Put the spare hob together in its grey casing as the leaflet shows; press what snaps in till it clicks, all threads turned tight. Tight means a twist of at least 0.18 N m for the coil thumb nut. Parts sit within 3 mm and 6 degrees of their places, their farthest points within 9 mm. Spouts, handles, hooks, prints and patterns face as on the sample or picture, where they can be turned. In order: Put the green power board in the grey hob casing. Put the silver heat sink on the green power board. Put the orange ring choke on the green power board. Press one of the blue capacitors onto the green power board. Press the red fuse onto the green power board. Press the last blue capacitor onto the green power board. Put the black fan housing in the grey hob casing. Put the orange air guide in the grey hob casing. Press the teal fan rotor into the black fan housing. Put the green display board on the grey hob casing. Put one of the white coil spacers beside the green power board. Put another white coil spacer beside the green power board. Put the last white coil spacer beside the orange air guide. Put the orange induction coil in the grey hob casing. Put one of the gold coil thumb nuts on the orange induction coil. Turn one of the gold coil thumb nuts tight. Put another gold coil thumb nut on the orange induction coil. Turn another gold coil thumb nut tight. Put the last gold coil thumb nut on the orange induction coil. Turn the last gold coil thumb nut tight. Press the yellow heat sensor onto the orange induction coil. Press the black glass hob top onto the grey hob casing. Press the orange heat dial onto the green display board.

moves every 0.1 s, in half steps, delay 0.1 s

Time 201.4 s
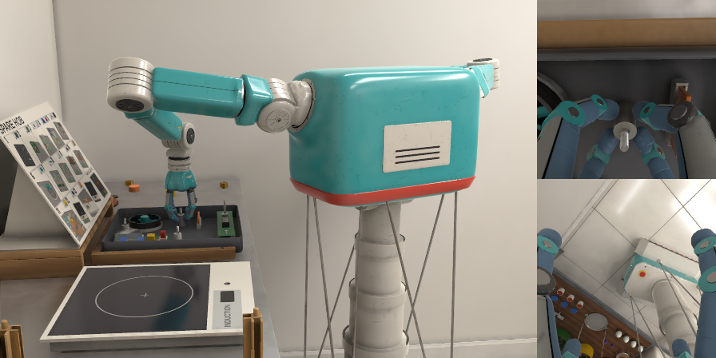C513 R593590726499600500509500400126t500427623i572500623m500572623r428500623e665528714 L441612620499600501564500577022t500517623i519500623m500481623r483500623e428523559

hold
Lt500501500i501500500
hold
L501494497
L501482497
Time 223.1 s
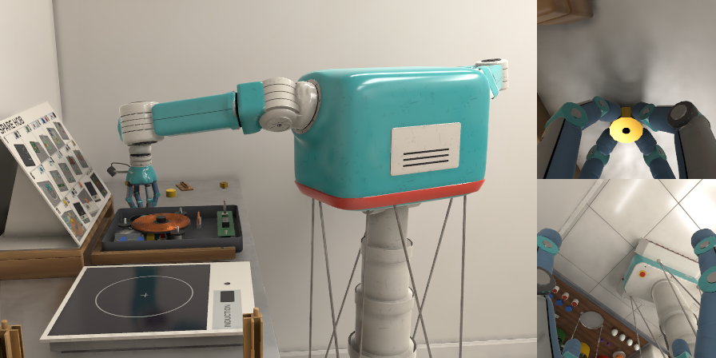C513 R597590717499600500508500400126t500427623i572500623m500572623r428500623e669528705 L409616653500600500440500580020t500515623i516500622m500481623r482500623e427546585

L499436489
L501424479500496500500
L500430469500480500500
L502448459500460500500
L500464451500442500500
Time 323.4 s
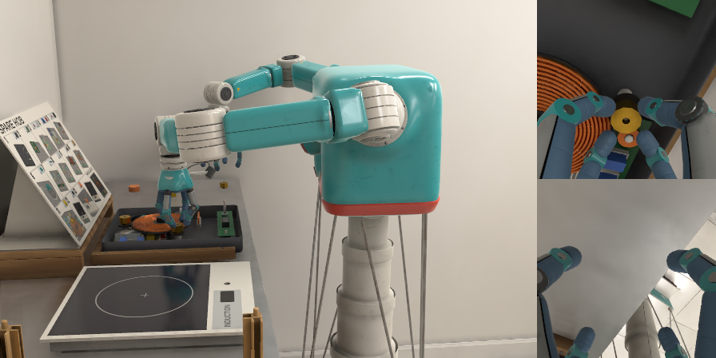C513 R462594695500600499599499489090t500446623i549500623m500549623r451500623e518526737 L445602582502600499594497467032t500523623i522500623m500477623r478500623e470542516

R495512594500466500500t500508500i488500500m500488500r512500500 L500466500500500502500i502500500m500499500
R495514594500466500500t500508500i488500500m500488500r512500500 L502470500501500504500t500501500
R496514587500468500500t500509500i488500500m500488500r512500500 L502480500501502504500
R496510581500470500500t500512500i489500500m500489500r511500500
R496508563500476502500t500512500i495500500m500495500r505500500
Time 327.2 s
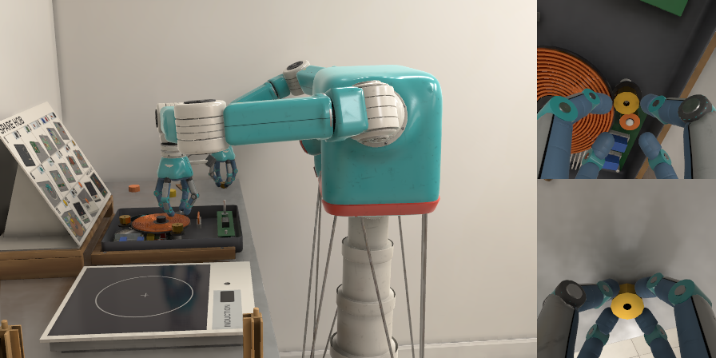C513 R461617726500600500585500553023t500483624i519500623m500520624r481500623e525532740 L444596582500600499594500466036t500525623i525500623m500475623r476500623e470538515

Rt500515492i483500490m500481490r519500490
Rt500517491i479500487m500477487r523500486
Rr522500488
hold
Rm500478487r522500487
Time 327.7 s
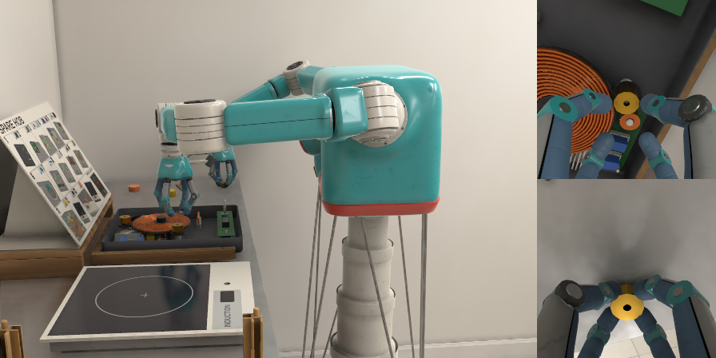C513 R461617726500600500585500553020t500484623i517500622m500518623r483500622e525532740 L444596582500600499594500466036t500525623i525500623m500475623r476500623e470538515

Rt500516491i479500488m500477487
R502494500t500517491r523500487 L503498495
R502480500i478500487m500476486r523500486 L507498478500498500500
R500462500r524500486 L513496458
R498442492t500517490i477500486 L519496432502496500500
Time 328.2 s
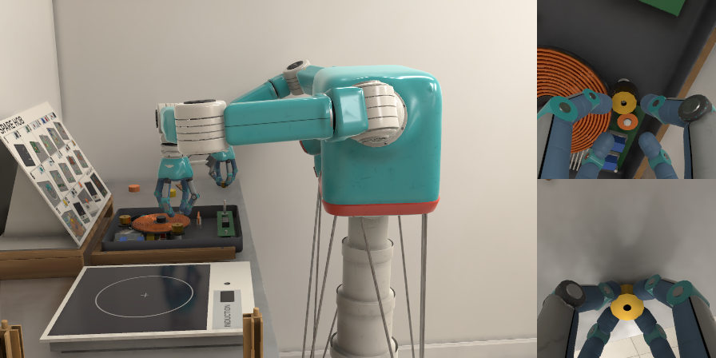C513 R461616726501600500585500553020t500484623i516500622m500518622r483500622e526532740 L445596580500600499594500466036t500525623i525500623m500475623r476500623e470538513

R498428484500498500500 L525498414502496500500
R497430468500484500500 L525498408500496500500
R493438452498468500500 L524496410500496500500
R490458439498450500500 L519496432500496500500
R485474429500436500500 L515498451
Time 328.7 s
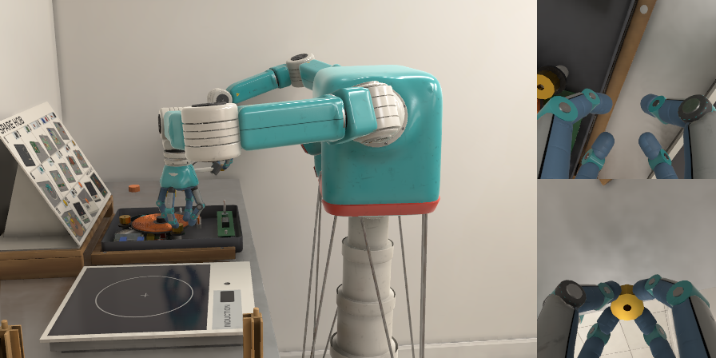C513 R460600720500600500578500563020t500485623i516500622m500518622r483500622e527526740 L450596558500600500595500470036t500525623i525500623m500475623r476500623e477536492

R484488424500430500500 L509498477
R483494418498428500500 L503498493
R485498417498430500500
R485498417498430500500
R485498417500430500500e449512475
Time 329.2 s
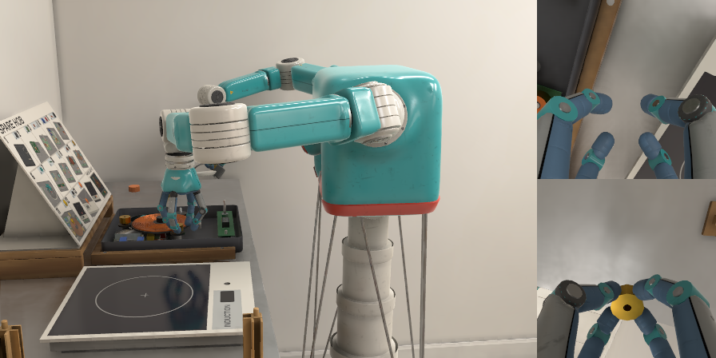C513 R455596699500600500525500597020t500485623i516500622m500518622r483500622e517529736 L452596552500600500596500471036t500525623i525500623m500475623r476500623e480536486

R485498417500430500500
R485496417498430500500
R487498417498430500500 L502498500
R485496417498430500500
R485498419500430500500
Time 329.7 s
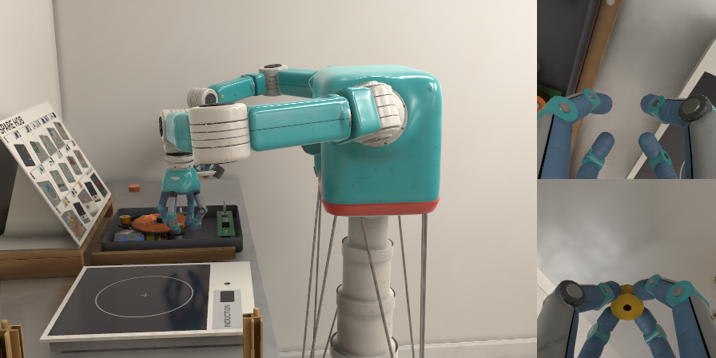C513 R451596677500600499460501592020t500485623i516500622m500518622r483500622e503533728 L452596552500600500596500471036t500525623i525500623m500475623r476500623e480536486

R485498417499428502500
R487498417499428502500
R485496417498428500500
R485496417500430500500
R485496417500430502500
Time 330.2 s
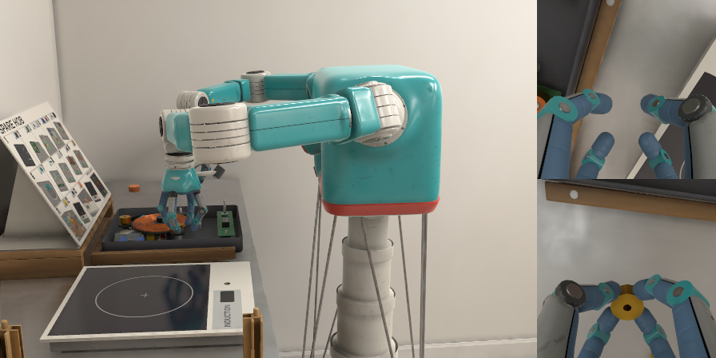C513 R447597654500600499412500547020t500485623i516500622m500518622r483500622e489537714 L452596552500600500596500471036t500525623i525500623m500475623r476500623e480536486

R485498417499430502500
R486496413498432500500
R485496411498436500500
R485498417499444502500
R487502429500452502500
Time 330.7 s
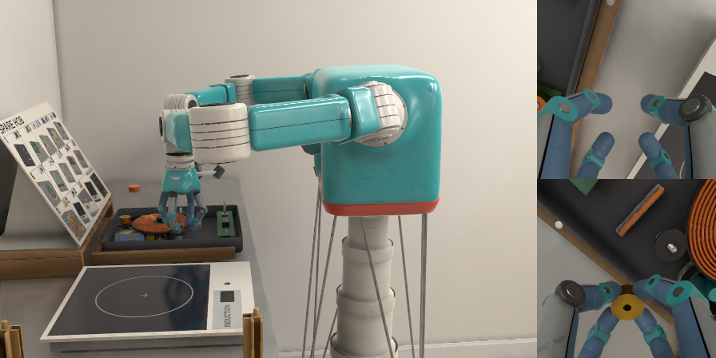C513 R442596632500600499401500486020t500485623i516500622m500518622r483500622e478539696 L452596552500600500596500471036t500525623i525500623m500475623r476500623e480536486

R493510452500472500500
R495514470
R499510486
hold
Rt500517491m499476486r524500485
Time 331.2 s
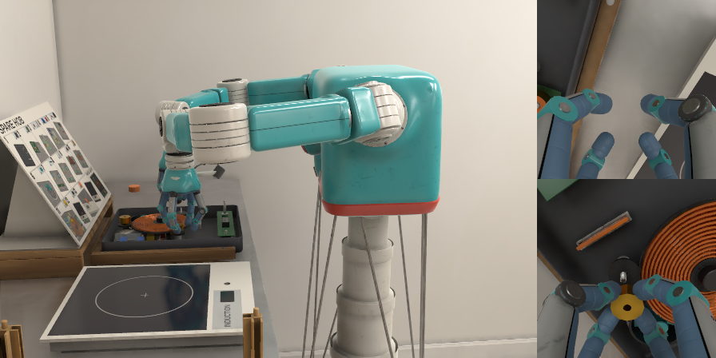C513 R440599619500600499407500464020t500485623i516500622m500518622r483500622e474541684 L452596552500600500596500471036t500525623i525500623m500475623r476500623e480536486

Rm499476486
R502498501500500502500m499476486
R510504500503500503500m499476486
R516508500503500503500m499476486
R515506501m499476486
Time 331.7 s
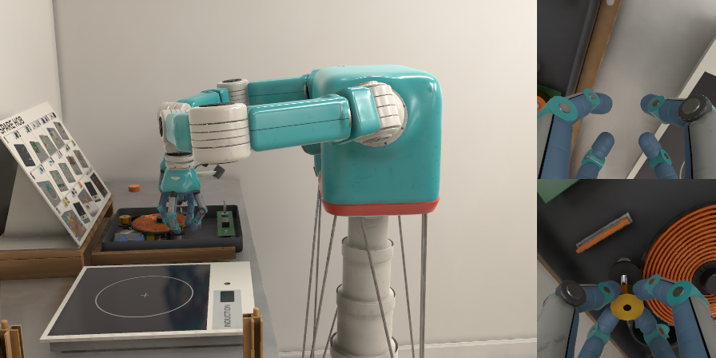C513 R441600619498600500407498464020t500485623i516500622m500518622r483500622e474541684 L452596552500600500596500471036t500525623i525500623m500475623r476500623e480536486

R506500501500500502500m499476486
Rm499476486
Rm499476486
R502496500500498500500m499476486
R502496500500488500500m499476486
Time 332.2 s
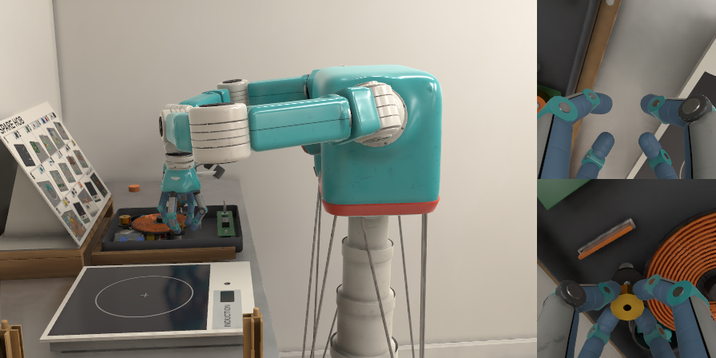C513 R442601620497600500407498464020t500485623i516500622m500518622r483500622e475542685 L452596552500600500596500471036t500525623i525500623m500475623r476500623e480536486

R500498500502478500500m499476486
R500498500502472500500m498476486
R502498500500468500500m498476486
R502498500500468500500m498476486
R502498500500468498500m498476486
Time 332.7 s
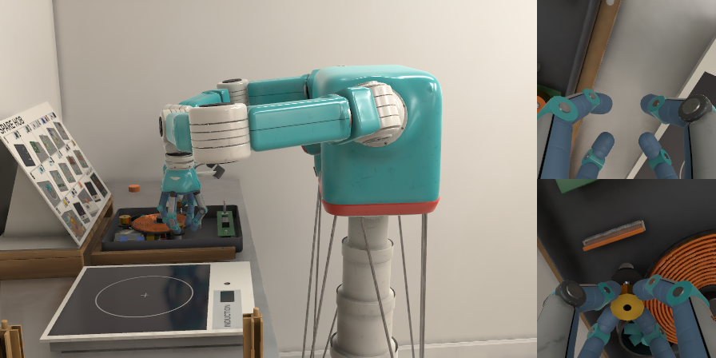C513 R442601619498600501417498444020t500485623i516500622m500518622r483500622e474541685 L452596552500600500596500471036t500525623i525500623m500475623r476500623e480536486

R502498500500472498500m498476486
R500500500502476500500m498476486
R500506502502486500500m498476486
R502510500m498476486
Rm498476486
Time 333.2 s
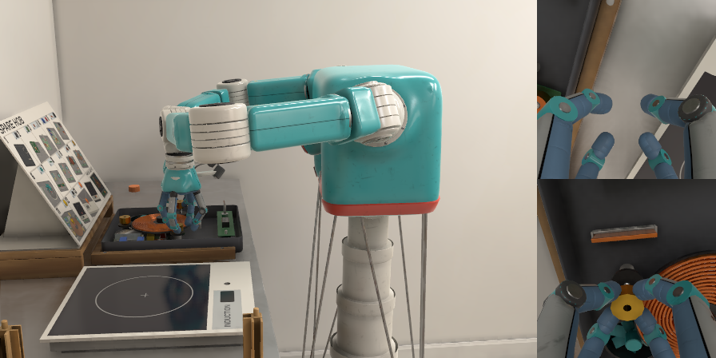C513 R442602619498600501431500428020t500485623i516500622m500518622r483500622e474541684 L452596552500600500596500471036t500525623i525500623m500475623r476500623e480536486

R502508501500500500500m498476486
Rm498476486
Rm498476486
R504504501m498476486
R504496501m498476486
